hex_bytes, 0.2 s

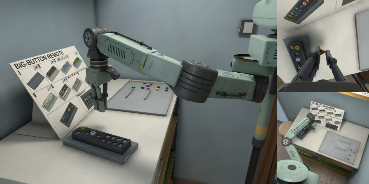R -135 324 752, 1 100 0, 55 -1 83, 16. Camera 419, 0 34 94, 100 0 0

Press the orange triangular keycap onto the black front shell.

75460980A8097F29C9EBB
